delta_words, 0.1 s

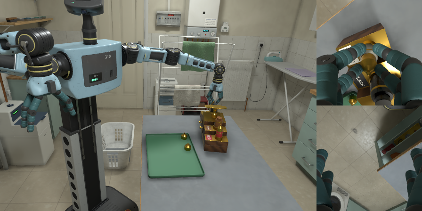R -315 315 592, 0 100 0, 61 0 80, 112, tips 19 -66 131, 19 66 131, -19 66 131, -19 -66 131. L 388 560 1339, 0 100 -1, 87 0 -49, 8, tips 18 12 131, 19 -12 131, -19 -17 133, -19 15 133. Base. Camera 707, 1 41 91, 100 -4 0

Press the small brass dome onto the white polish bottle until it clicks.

R right 1 away 1 tipaway 0 L down 2 away 1 tipaway 1 open 7t500506500i500494500m500505497r500495497 B500500500
